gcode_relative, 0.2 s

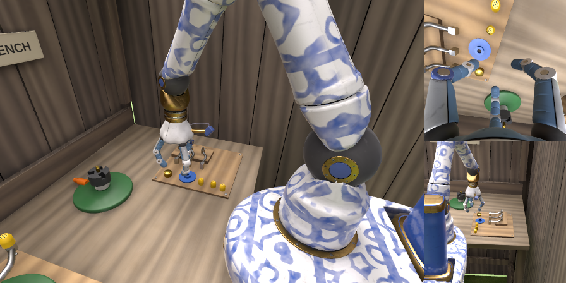R 416 -147 95, 1 0 -100, 27 96 0, 66, tips 0 -41 147, 35 20 146, -36 21 147. Base. Camera 189 354 506, 21 -83 -52, -97 -26 3

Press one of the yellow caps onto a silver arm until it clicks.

G91 G1 X-36.5 Y-15.1 Z-10.7 A-0.1 B-0.3 C4.6 S65.5
